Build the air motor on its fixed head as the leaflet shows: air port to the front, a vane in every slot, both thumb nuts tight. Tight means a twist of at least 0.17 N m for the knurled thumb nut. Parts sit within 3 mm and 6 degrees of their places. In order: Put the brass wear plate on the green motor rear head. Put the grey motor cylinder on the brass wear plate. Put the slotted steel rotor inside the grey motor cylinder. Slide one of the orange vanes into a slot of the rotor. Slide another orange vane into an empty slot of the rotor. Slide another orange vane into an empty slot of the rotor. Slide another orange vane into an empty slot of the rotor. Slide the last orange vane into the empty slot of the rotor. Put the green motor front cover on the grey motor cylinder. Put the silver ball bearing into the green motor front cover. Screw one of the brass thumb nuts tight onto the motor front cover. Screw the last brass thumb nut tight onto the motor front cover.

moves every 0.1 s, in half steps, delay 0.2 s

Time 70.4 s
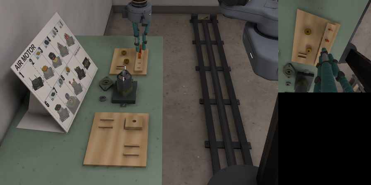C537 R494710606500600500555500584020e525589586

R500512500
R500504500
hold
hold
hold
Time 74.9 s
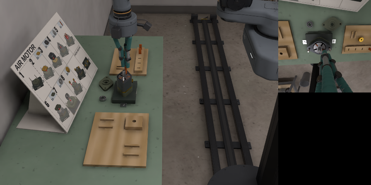C537 R481696551503600499438502578005e519579550

R500510500
R500510500
R500512500
R500512500
R500512500
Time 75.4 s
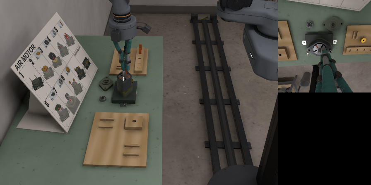C537 R481700551504600499438503578005e518581550

R500512500
R500510500
R500510500
R500512500
R500512500
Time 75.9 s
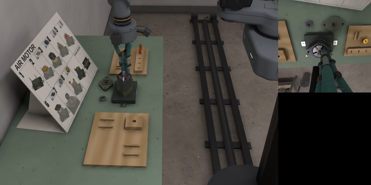C537 R481703551504600499438503578005e516583550

hold
R500502500
hold
hold
R499500502500500500514
R499500502500500500507
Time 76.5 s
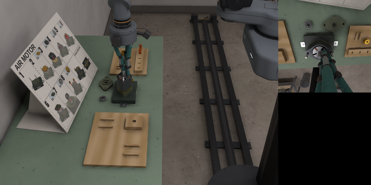C537 R481705551504600499438503578005e515585550

hold
hold
hold
hold
R500484500
